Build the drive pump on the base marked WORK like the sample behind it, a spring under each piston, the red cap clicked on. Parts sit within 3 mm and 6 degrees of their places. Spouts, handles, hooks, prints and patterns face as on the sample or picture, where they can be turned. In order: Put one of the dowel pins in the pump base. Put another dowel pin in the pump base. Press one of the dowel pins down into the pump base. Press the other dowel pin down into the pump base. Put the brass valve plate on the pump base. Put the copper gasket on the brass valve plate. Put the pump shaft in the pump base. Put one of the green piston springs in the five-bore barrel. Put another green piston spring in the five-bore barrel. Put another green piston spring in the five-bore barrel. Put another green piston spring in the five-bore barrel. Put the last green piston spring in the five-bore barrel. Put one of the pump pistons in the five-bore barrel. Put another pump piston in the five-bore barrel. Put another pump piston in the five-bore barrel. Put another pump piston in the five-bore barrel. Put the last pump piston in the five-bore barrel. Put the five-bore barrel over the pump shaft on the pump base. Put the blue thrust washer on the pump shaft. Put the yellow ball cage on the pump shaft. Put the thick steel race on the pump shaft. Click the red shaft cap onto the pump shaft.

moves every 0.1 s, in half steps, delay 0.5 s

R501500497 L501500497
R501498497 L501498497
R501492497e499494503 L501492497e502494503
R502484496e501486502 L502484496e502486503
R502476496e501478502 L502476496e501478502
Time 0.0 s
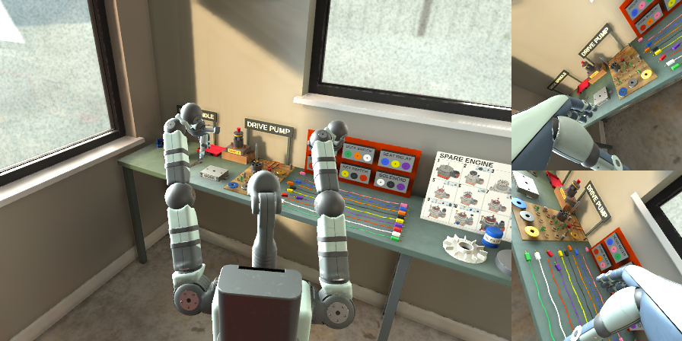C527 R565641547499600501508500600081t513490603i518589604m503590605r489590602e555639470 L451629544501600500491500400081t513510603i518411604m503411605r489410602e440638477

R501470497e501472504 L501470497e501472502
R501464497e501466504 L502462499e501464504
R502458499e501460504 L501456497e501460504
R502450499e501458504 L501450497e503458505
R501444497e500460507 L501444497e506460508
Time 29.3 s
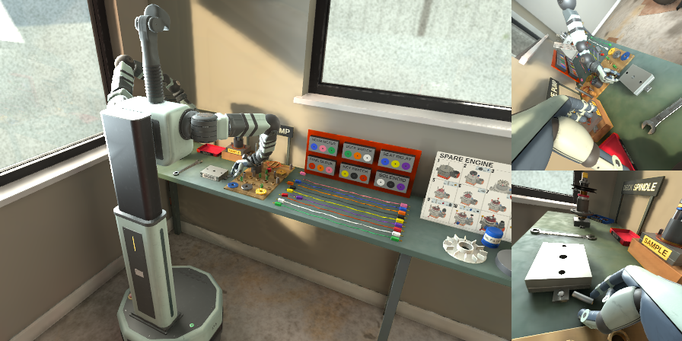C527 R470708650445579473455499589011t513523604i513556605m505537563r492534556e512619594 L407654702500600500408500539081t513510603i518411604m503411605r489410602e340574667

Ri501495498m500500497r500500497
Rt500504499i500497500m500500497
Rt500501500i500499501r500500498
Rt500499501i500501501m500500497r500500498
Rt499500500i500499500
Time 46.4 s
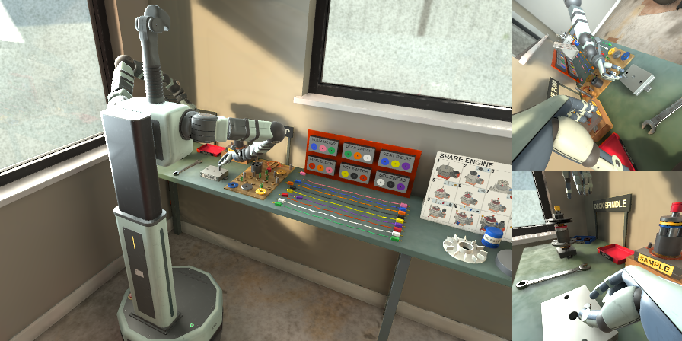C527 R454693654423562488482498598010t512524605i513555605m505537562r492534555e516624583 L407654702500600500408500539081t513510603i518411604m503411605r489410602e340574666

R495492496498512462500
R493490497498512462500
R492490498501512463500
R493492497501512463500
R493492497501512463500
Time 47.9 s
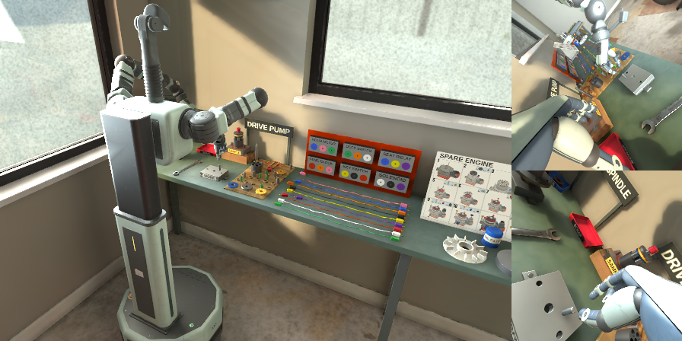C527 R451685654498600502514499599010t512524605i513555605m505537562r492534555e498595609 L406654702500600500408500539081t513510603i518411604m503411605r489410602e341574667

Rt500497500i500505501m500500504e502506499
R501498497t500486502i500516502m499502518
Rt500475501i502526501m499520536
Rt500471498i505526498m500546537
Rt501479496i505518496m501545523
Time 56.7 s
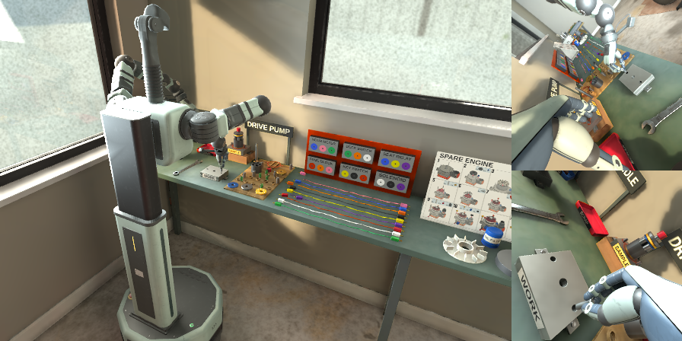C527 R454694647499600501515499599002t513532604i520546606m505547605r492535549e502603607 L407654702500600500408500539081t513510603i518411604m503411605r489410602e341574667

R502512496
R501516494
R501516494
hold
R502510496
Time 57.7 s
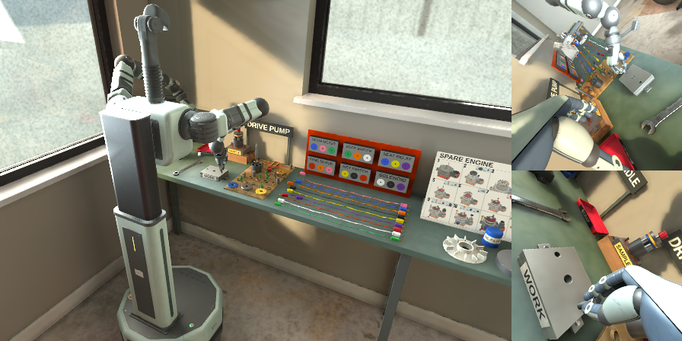C527 R454698646503600504515495599001t513532604i520545605m505546605r492536548e500606609 L406654702500600500408500539081t513510603i518411604m503411605r489410602e341574667

Rt500499500i500501500m500501500
Ri500501500m500501500
R501496497t500498500i500503500m500503500
R503476498t500494499i500508499m500507500r500499501
R511450498i500510499m500509500r500499504
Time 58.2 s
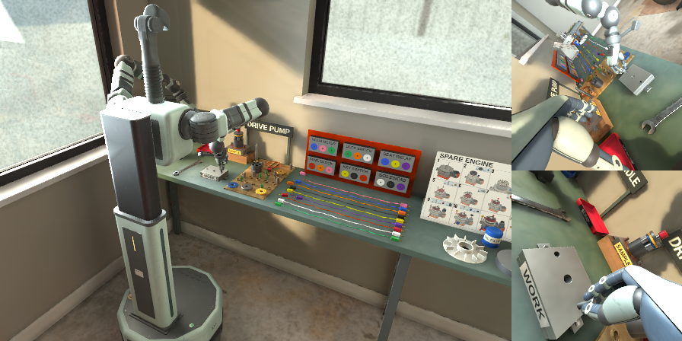C527 R454698646503600504515496599002t513531605i520546606m505547605r492536548e500606609 L407654702500600500408500539081t513510603i518411604m503411605r489410602e341574667

R540444499t500495500i500506500m500505501r500498505e538460457
R575456500i500502501r500499505e569472414
R601474499498500501500m500499500e582490386
R608488498r500500502e571502381
R609498500499500503500e555512392
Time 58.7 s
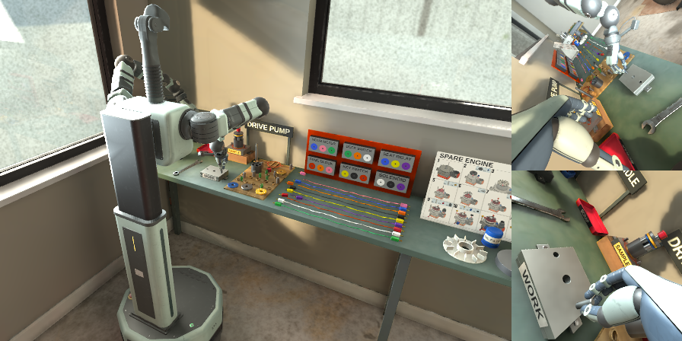C527 R455696646503600504515496599009t513528605i520550605m505550605r492536548e500605609 L407654702500600500408500539081t513510603i518411604m503411605r489410602e341574667

R608500501499500503500r500500501e539514408
R608502501498500501500e528514420
R608504501498500501500
R608506501498500501500
R608506501498500501500
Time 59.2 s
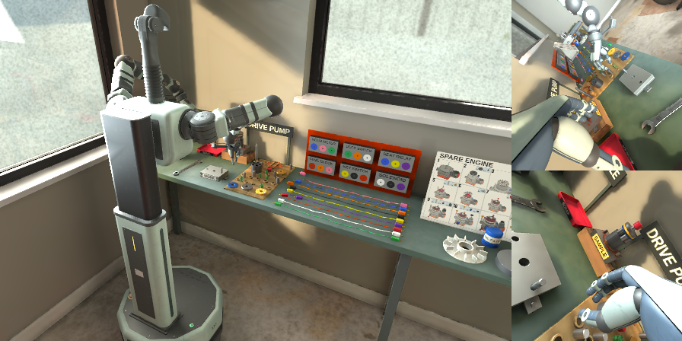C527 R474687647502600503515496599019t513523605i520555606m505555605r492534554e515598587 L407654702500600500408500539081t513510603i518411604m503411605r489410602e341574667

R603508502498500501500
R592514503
R570524500
R545530498500500500500
R523522499
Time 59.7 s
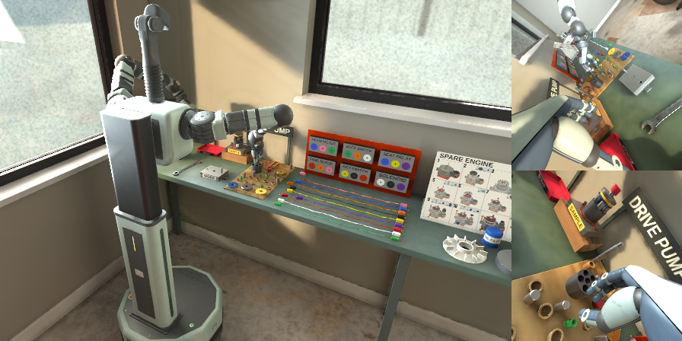C527 R502688647500600503515497599019t513523605i520555606m505555605r492534555e522601567 L407654702500600500408500539081t513510603i518411604m503411605r489410602e341574667

R507508500500500500500
hold
hold
hold
hold
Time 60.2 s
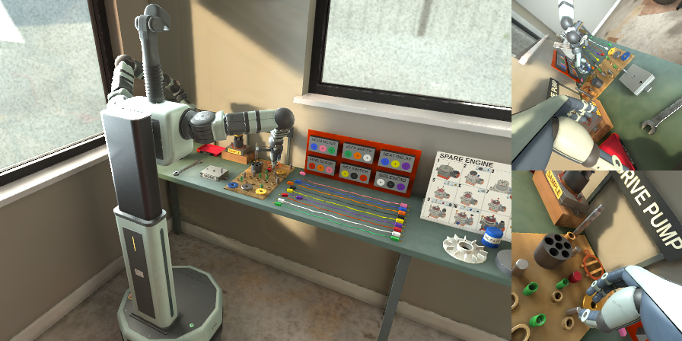C527 R523693648500600502515498599019t513523605i520555606m505555605r492534555e522604565 L407654702500600500408500539081t513510603i518411604m503411605r489410602e341574667

R497500499
R496498501
hold
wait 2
R499512498
R499524498
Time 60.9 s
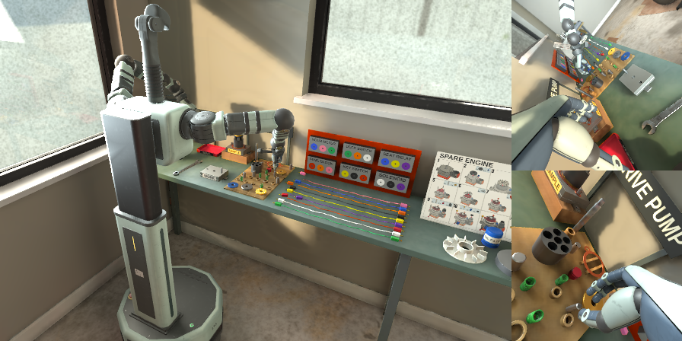C527 R524694648500600502515498599019t513523605i520555606m505555605r492534555e522604565 L407654702500600500408500539081t513510603i518411604m503411605r489410602e341574667

R499526498
R499522498
R499518498
R498514497
R499506498
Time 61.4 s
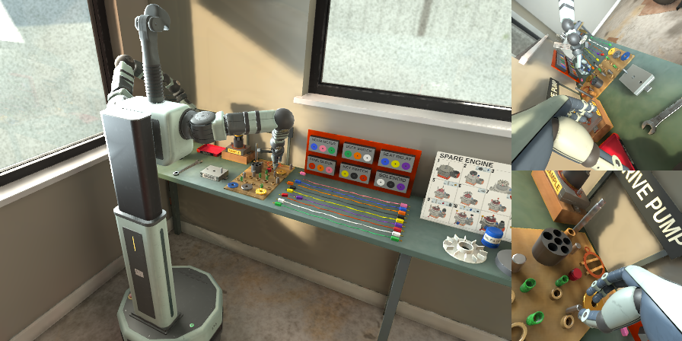C527 R524695648500600502515498599019t513523605i520555606m505555605r492534555e522605566 L407654702500600500408500539081t513510603i518411604m503411605r489410602e341574667

hold
hold
hold
Rt500504500i500495500m500497500
Rt500505500i500494500m500496500
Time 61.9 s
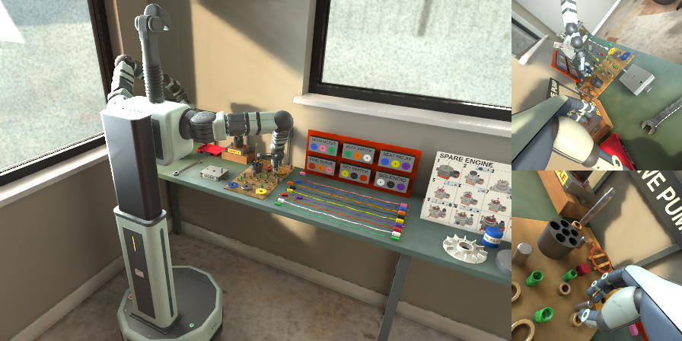C527 R524701648500600502515498599019t513523605i520555606m505555605r492534555e522607568 L407654702500600500408500539081t513510603i518411604m503411605r489410602e341574667

Rt500505500i500493500m500496501
Rt500505500i500493500m500495500
Rt500505500i500493500m500495500
Rt500505500i499494500m500494500
Rt500502500m500495500
Rt500504499i499496499m500499499
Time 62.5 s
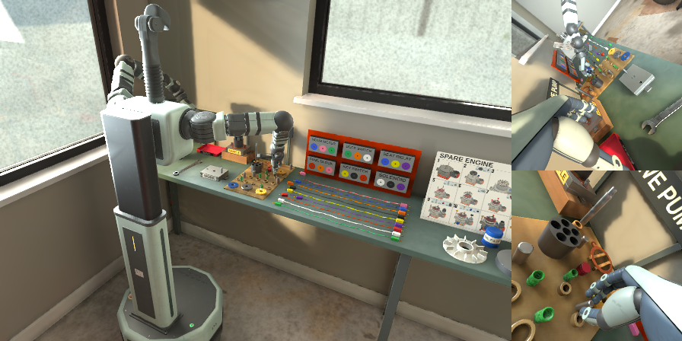C527 R524701648500600502515498599012t513527605i520551606m505552605r492534555e522608568 L407654702500600500408500539081t513510603i518411604m503411605r489410602e341574667

Rt501509496i499495498m500498497r500500498
Rm500498498
R496486498t501510497i499495498m500495498r500500497
R492460498t501509498e502490489
R471442503r500500498
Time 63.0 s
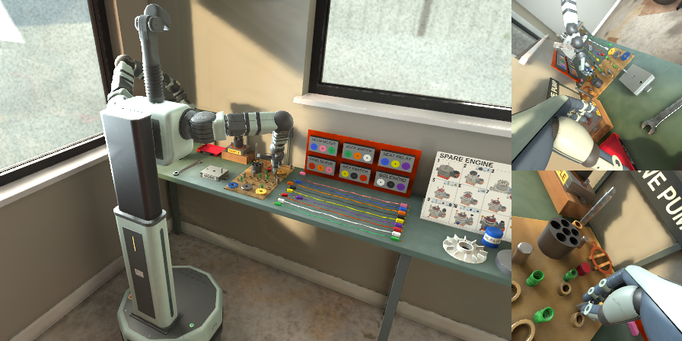C527 R524701648500600502515498599003t513530605i520544606m505546606r492534555e522608568 L407654702500600500408500539081t513510603i518411604m503411605r489410602e341574667

R439438506
R411450508m499495498r500500498
R395470509
R390486510
R389494511t500507498i499498500r500501498
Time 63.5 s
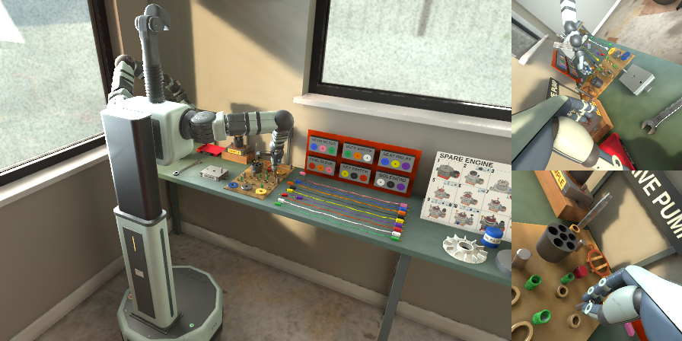C527 R523696648500600502515498599001t513532605i521543606m506547605r492534552e522606567 L407654702500600500408500539081t513510603i518411604m503411605r489410602e341574667

R388498509m500494497e478496574
R388500509t499505498i499497499e471496581
R389498508t499504498i499497499m500495498e464498585
R389498508r500500501e452496593
R389498508i500499499e441500598
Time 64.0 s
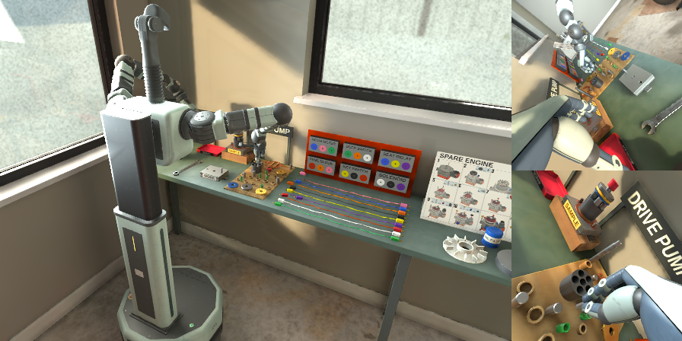C527 R499687651499600502515498599000t514533605i520540605m505547606r492534550e521600571 L407654702500600500408500539081t513510603i518411604m503411605r489410602e341574667

R390498510i500499500
R390498510
R389502508
R394506508
R408512507t501506498e413522564
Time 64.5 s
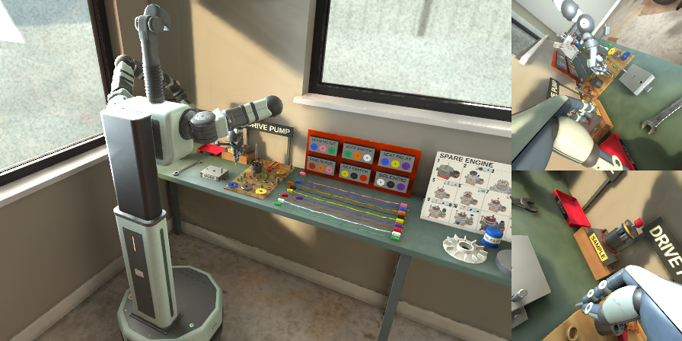C527 R470688654499600501515499599000t513532604i520539605m506547606r492535549e513599591 L407654702500600500408500539081t513510603i518411604m503411605r489410602e341574667

R430520504
R457530501m499494497
R480526499
R493514497
Ri499498499
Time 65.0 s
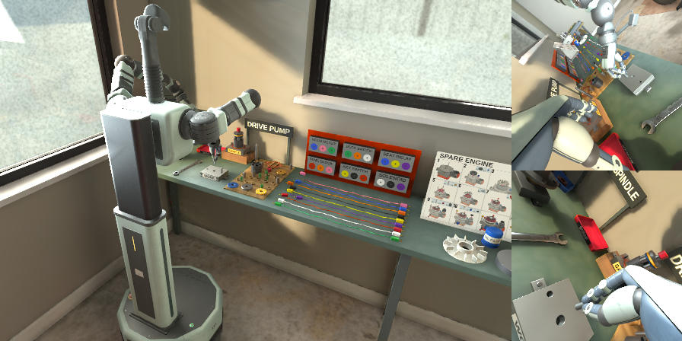C527 R442689657499600501515499599000t513532604i520540605m506547606r492535549e491599615 L407654702500600500408500539081t513510603i518411604m503411605r489410602e341574667

Rr500500499
Rt500506498
hold
Rm500494497
R503498498r500501500
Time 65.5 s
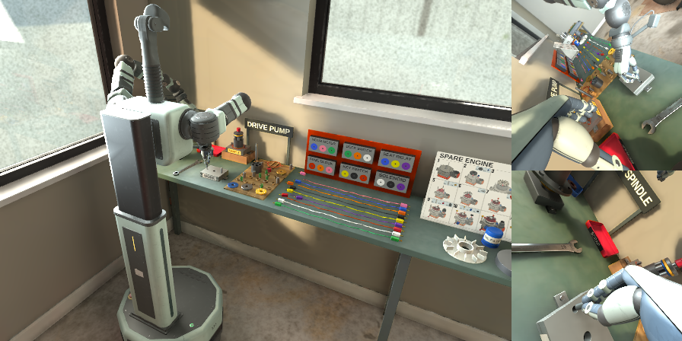C527 R434694657499600501515500599000t513533604i520540605m505547606r492535549e480604622 L407654702500600500408500539081t513510603i518411604m503411605r489410602e341574667

R505498497t500507498
hold
hold
hold
R498502494508500490500
R496506491515500483500
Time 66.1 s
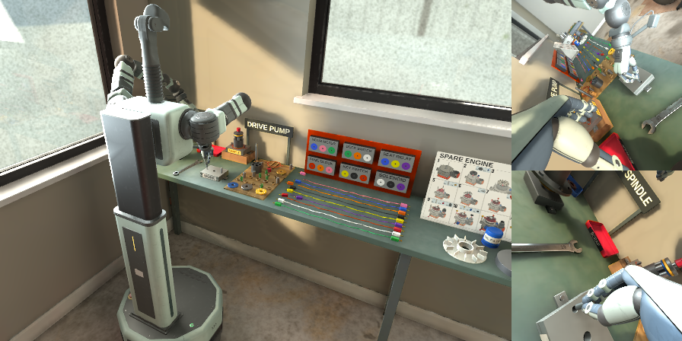C527 R434694658499600501515499599000t513533604i520539604m505547606r492535549e481604622 L407654702500600500408500539081t513510603i518411604m503411605r489410602e341574667

R494508492513500487500
R497506495
R501506497
R502508496
R502514496
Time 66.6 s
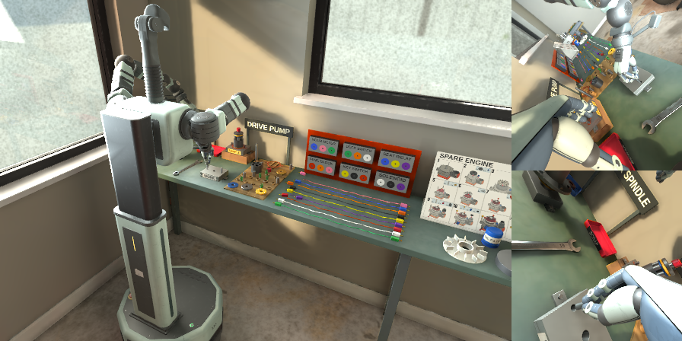C527 R434695657503600504515496599000t513533604i520539604m505547606r492536549e479604623 L407654702500600500408500539081t513510603i518411604m503411605r489410602e341574667

R501518494
R501516494
hold
hold
R501502497500500500500t500504499m500495498
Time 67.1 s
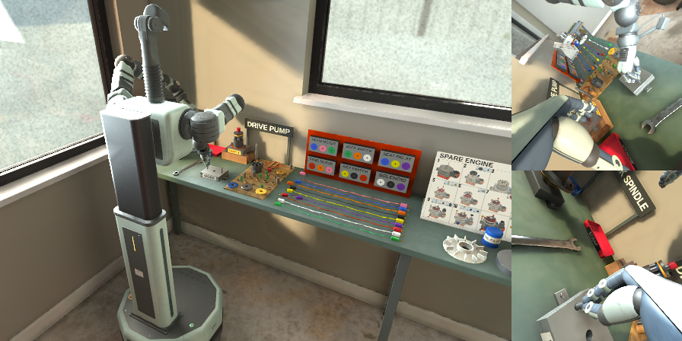C527 R434697657507599508515491598000t513533604i520539604m505547606r492536549e473607625 L407654702500600500408500539081t513510603i518411604m503411605r489410602e341574667

R501498497t500501500m500498500
R501496497t500499500i500501500m500501500
R501498497
Rt500499500i500502500
R501496497m500501500
R504474495t500497500i500504500m500503500
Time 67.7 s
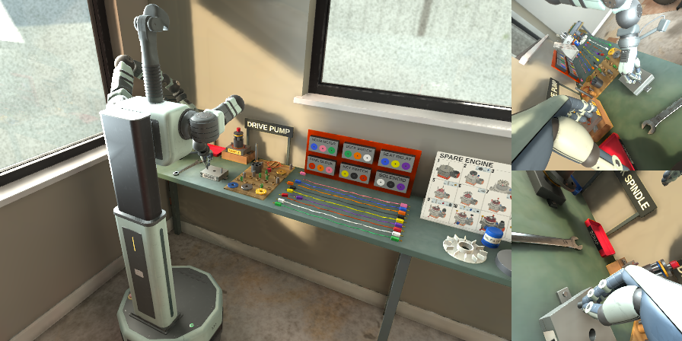C527 R434698656508599508515491598000t513533604i519538604m505547605r492536549e473608625 L407654702500600500408500539081t513510603i518411604m503411605r489410602e341574667

R512454492t500493500i501511501m500507500r500499502e510458493
R535452473496500505500t500493500i501517501m500508499r500499504e537438480
R559466452491500508500i500512501m500505500r500499504e577448460
R571484444491500511500i500505500m500501500r500499504
R567500449492500510500m500498500r500499503
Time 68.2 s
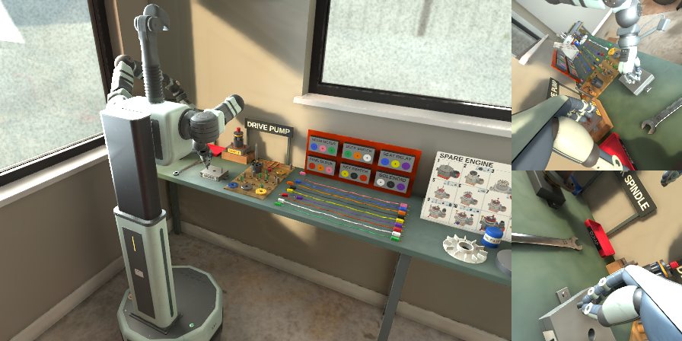C527 R434697656508599508515491598001t513531604i520540604m505549605r492536549e473608625 L407654702500600500408500539081t513510603i518411604m503411605r489410602e341574667

R550512460493500507500
R531520474
R514516485498500501500
hold
hold
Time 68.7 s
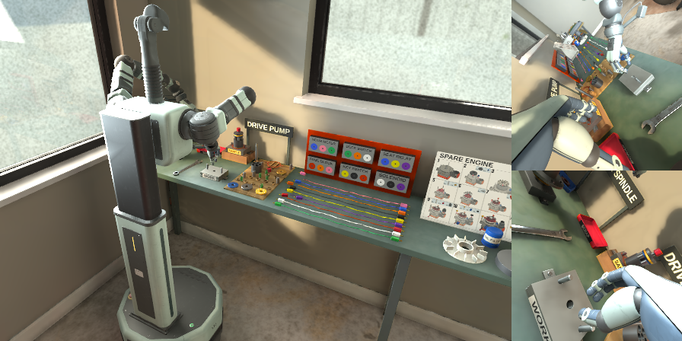C527 R446689647502600503515496599019t513524604i520555605m505556605r492534554e486597618 L407654702500600500408500539081t513510603i518411604m503411605r489410602e341574667

hold
hold
hold
hold
R498500497
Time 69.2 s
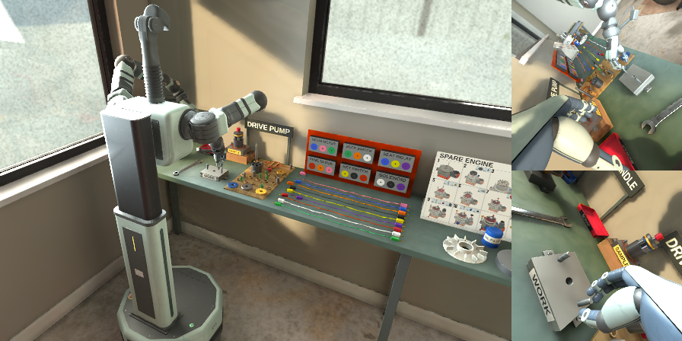C527 R452692643499600501515499599019t513524604i520555605m505555605r492534555e498599610 L407654702500600500408500539081t513510603i518411604m503411605r489410602e341574667

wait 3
R499498498t503501500i500504501m500501501
Rt522511498i501517502m500511504r500499506
Rt538527488i502545493m500532503r499506528
Rt538541474i502553483m499556492r496541545
Rt518548464i501542478m498560477r495579527
Rt496541467i500523483r495577500
Rt493523480i500510491
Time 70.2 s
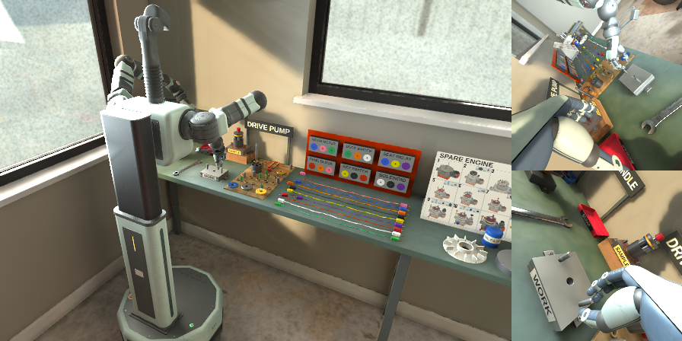C527 R451693643499600501515499599019t513524604i520555605m505555605r492534555e497599610 L407654702500600500408500539081t513510603i518411604m503411605r489410602e341574667

Rt495508493i500498502m500503496
Rt499496505i498462517m500479515r500496503
Rt497485515i496426502m500432515r502455515
Rt489477519i495426466m501411482r505420493
Rt480476517i496458453m501434451r505427459
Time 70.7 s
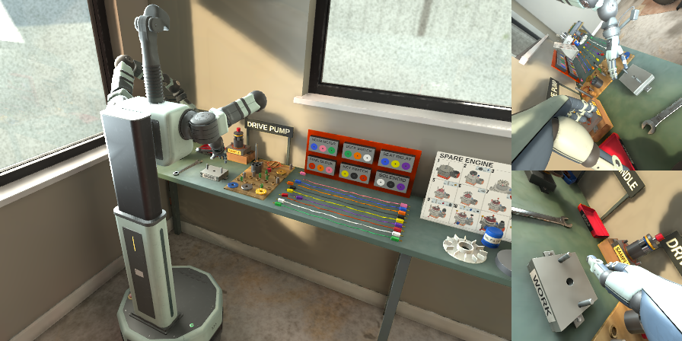C527 R451693643499600501515499599030t557577570i523616587m504624591r487603597e497599610 L407654702500600500408500539081t513510603i518411604m503411605r489410602e341574667

Rt483484509i499490467r503461452
Rt489491504
Rt496497500m500500493
Rt499498501r500501495
R501506497t499498501r500501496
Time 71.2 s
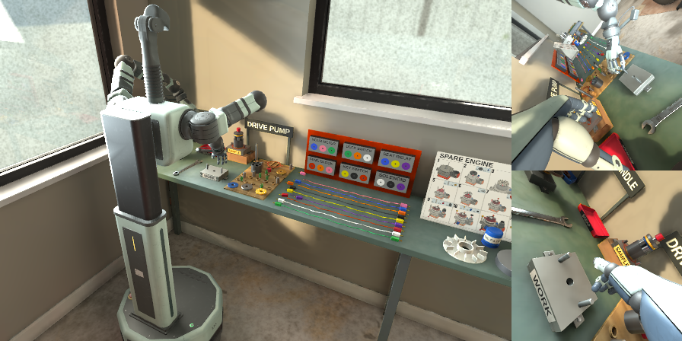C527 R451693643499600501515499599000t547572577i519545586m504560601r489569601e497599610 L407654702500600500408500539081t513510603i518411604m503411605r489410602e341574667

R501520497t499499500r500501497
R499528496
R501528497
R499522498
R499518498e507522495
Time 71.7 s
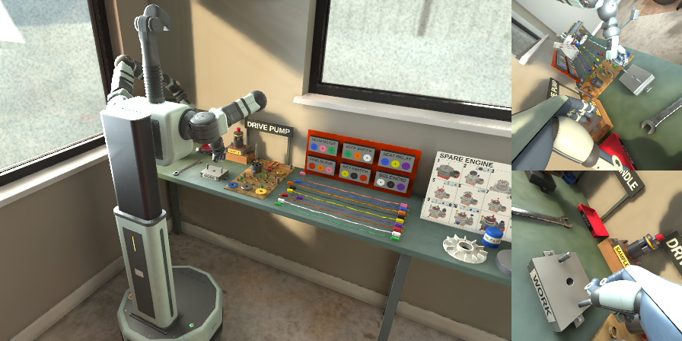C527 R451693643499600501515499599000t530556586i517535553m504534554r491531552e497599610 L407654702500600500408500539081t513510603i518411604m503411605r489410602e341574667

R498514497
R499512496
R501512494
R500512493
R500516490
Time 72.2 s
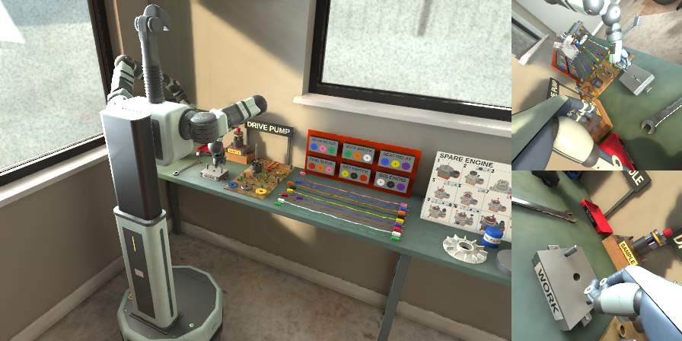C527 R452699643499600501515499599000t529555586i517535553m504534553r491531549e498604611 L407654702500600500408500539081t513510603i518411604m503411605r489410602e341574667

R500522490
R502528492m500501501
R502534492
R502538489m500501502
R504540488
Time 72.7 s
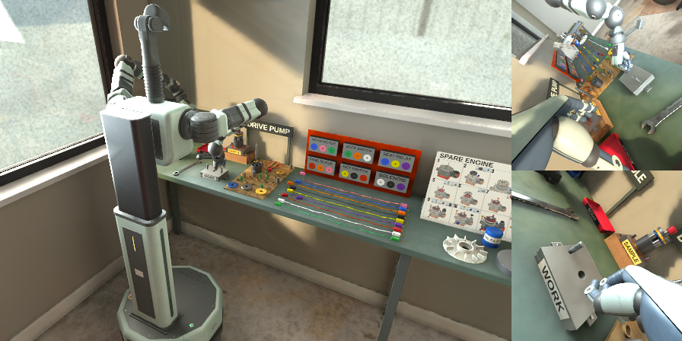C527 R451702643499600502515498599000t529555586i517535553m504533553r491531549e499607610 L407654702500600500408500539081t513510603i518411604m503411605r489410602e341574667

R504536488m500501503
hold
R501520487m500502503
R502512492
R502502496m500502503
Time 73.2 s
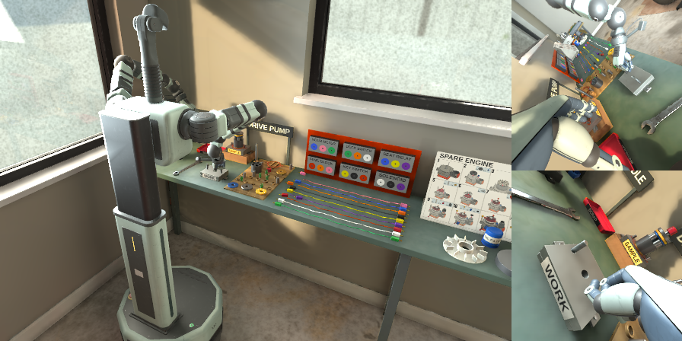C527 R451704643500600504515496599000t529555586i517535553m504533551r491531549e499610610 L406654702500600500408500539081t513510603i518411604m503411605r489410602e341574667

R502492499
R495478503497500502500e500488500
R486458507
R469454514m500499499
R445464526m500499498
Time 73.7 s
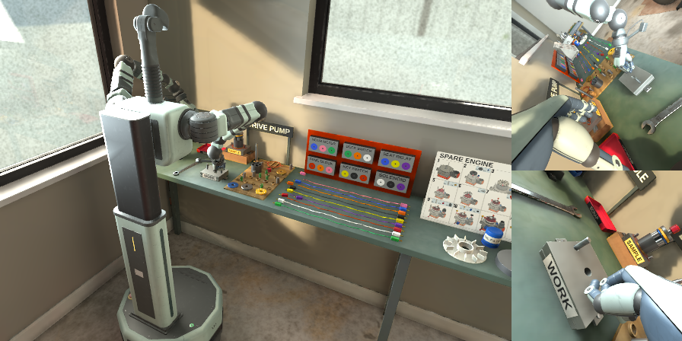C527 R451705643500600503515497599000t529555586i517535553m504533553r491531549e498610610 L406654702500600500408500539081t513510603i518411604m503411605r489410602e341574667

R432480535
R432492535
R443506527
R459516518
R477516509
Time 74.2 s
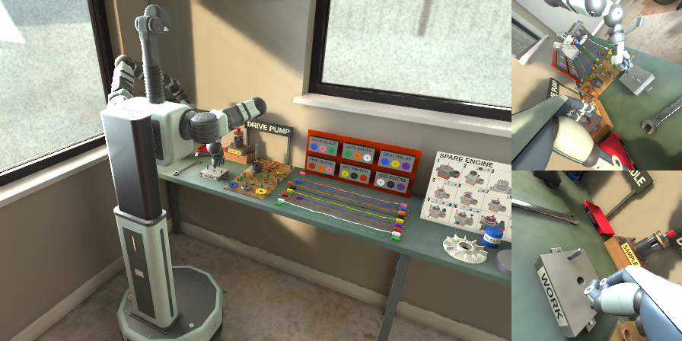C527 R449698644499600501515499599000t529555586i517535553m504535556r491531549e496606613 L407654702500600500408500539081t513510603i518411604m503411605r489410602e340574666

R491508501
R499502498
hold
hold
R501504497e508512497
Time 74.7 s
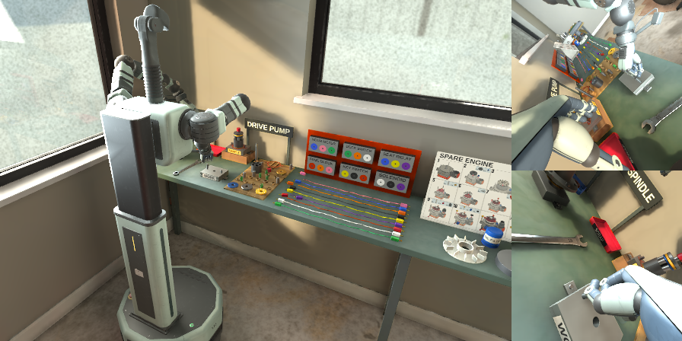C527 R433698653499600500515500599000t529555586i517535553m504534554r491531549e479606623 L406654702500600500408500539081t513510603i518411604m503411605r489410602e341574667

R501510497
R502512496
R501512494
R500514493
R500514493
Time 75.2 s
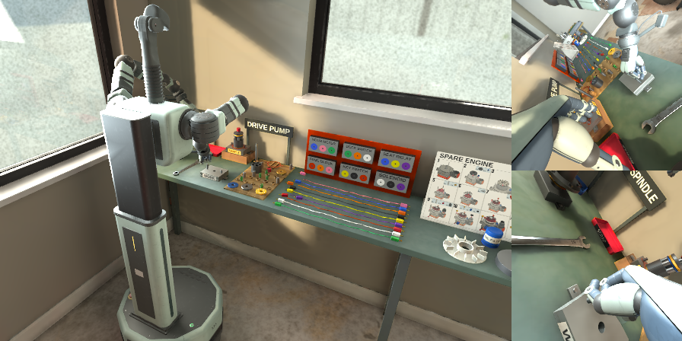C527 R432699653499600501515500599000t529555586i517535553m504534554r491531549e478607623 L407654702500600500408500539081t513510603i518411604m503411605r489410602e341574666

R499520491
R499526491
R497528492
R499534491
R498538489
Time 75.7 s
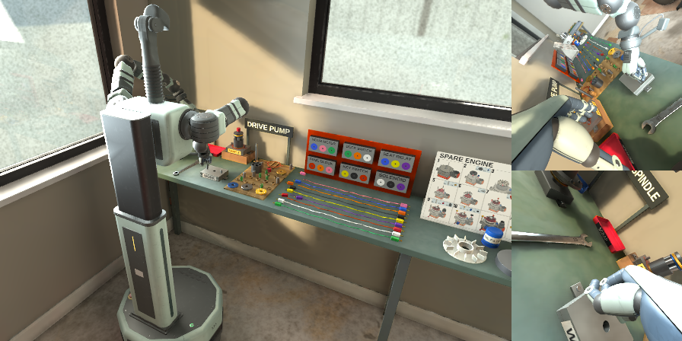C527 R432702653499600501515499599000t529555586i517535553m504534553r491531549e478610623 L407654702500600500408500539081t513510603i518411604m503411605r489410602e341574667

R499538488
R501532487
Rm501501502
R502516489
R502506492m500502503
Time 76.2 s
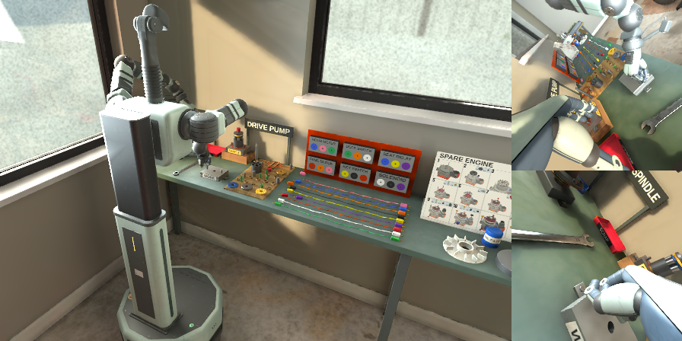C527 R431704653500600503515497599000t529555586i517535553m504533552r491531549e477612624 L406654702500600500408500539081t513510603i518411604m503411605r489410602e341574667

R502498496
R502486499
R501470502
R499456498m500499499
R499452496
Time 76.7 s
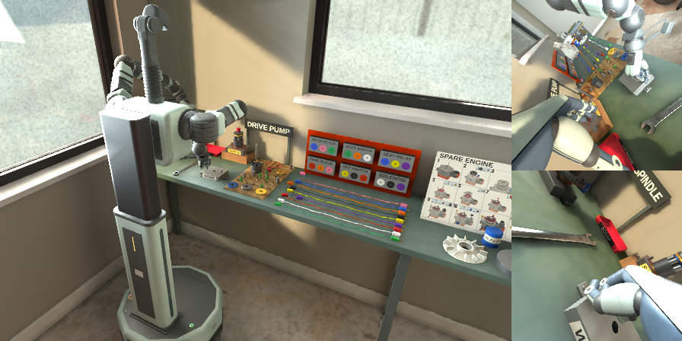C527 R431705653500600503515497599000t529555586i517535553m505534554r491531549e477613624 L406654702500600500408500539081t513510603i518411604m503411605r489410602e341574667

R499458496
R501476497
R502492499m500500499
hold
hold
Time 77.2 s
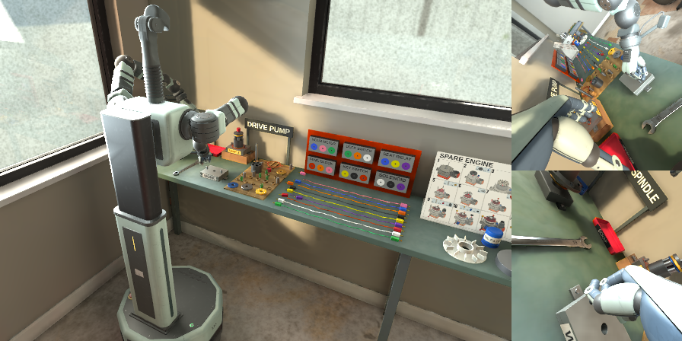C527 R431699653499600501515499599000t529555586i517535553m505535555r491531549e477609624 L407654702500600500408500539081t513510603i518411604m503411605r489410602e341574666

hold
Rt499495505i499496510m500499504
Rt499477516i500500533m500498518r500500501
Rt490454520i502525550m500522544r500501503
Rt486446512i504557539m500550546r500501504
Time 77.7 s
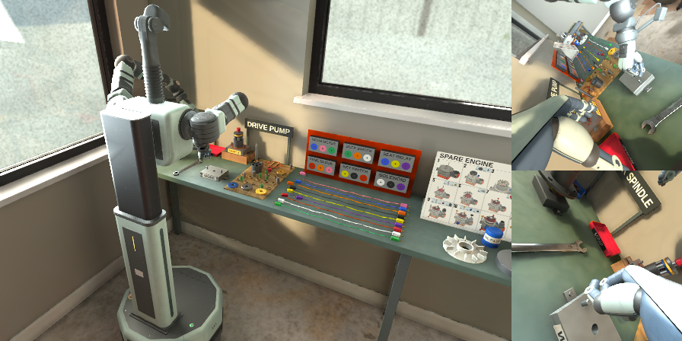C527 R431694653499600501515500599000t529555586i517535553m505534554r491531549e477604623 L407654702500600500408500539081t513510603i518411604m503411605r489410602e341574667

Rt485456502i502552518m501550530r500501504
Ri502531500m501537508r500501504
Ri500510498m501517500r500501502
Rr500501501
hold
R502494496t500505501i500498500m500499499e509504496
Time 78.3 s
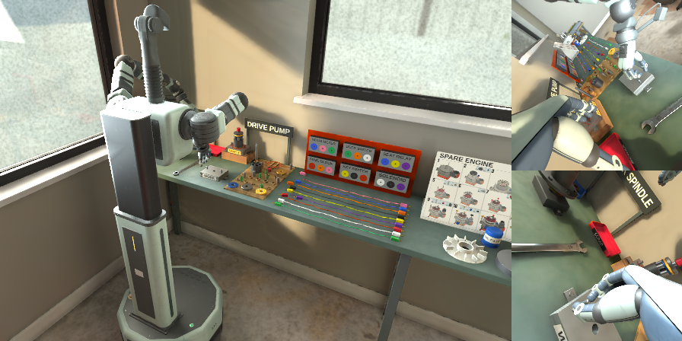C527 R431694653499600501515500599027t522514607i518557605m504551597r491532552e477604623 L407654702500600500408500539081t513510603i518411604m503411605r489410602e341574667

R513476498t500509501i500495501m500495500
R530460498i500495501m500492500
R563462500500502500500t499506500i500499499m500495500
R589474502i500502499m500495500
R605490501500502500500i500503498m500496500
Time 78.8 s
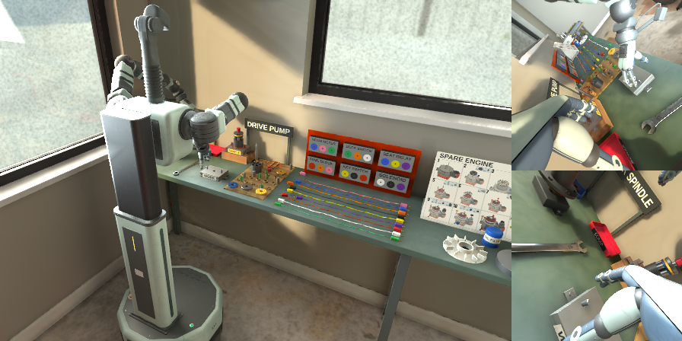C527 R431694653499600501515500599081t513490603i520588605m506589606r491533555e477604623 L407654702500600500408500539081t513510603i518411604m503411605r489410602e341574667

R607500500500502500500i500503498e597504422
R605506501i501503498e587512418
R603508502500502500500t500502500i501507498e576514416
R603506502500504500500t501507501i500505499m500497500r500500499e563512418
R605506501t501500500i500505498m500499500r500500501
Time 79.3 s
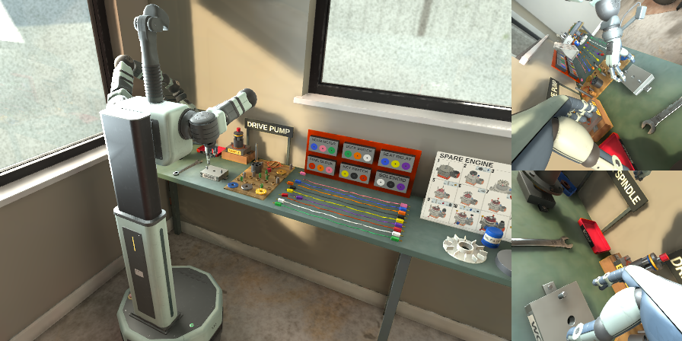C527 R443687654499600501516500599068t513500604i519579607m505582605r491534555e490598616 L406654702500600500408500539081t513510603i518411604m503411605r489410602e341574667

R603506502500502500500t500498500i500501499m500501500r500500501
R603508502502502499500i500500499m500501500
R604508504502504499500i500501499m500501500
R606506502i501503498
R603506502500502500500i501503498e514510461
